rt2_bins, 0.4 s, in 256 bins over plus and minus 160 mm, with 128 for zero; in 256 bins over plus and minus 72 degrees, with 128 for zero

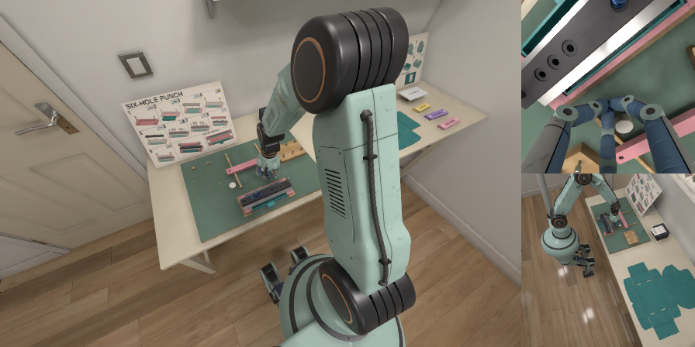R 408 -36 830, 0 0 -100, 93 37 0, 5, tips 0 -9 147, 11 6 147, -9 5 147. Base. Head -26 56. Camera 39 179 1469, 50 -25 -83, -44 -90 0

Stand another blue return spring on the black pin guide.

0 85 118 162 128 127 138 255 128 128 128 128 128 128 128 128 128 128 128 128 128 128
